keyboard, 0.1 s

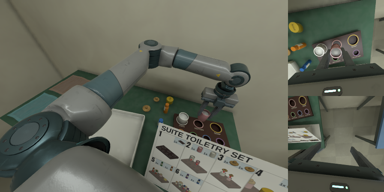R 570 229 -123, 0 100 0, 82 0 -57, 128. L 335 472 313, -1 100 0, 92 1 -39, 45. Base. Head 34 46. Camera 602, 0 72 70, 100 0 0

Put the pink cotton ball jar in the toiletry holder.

L> f11 x6
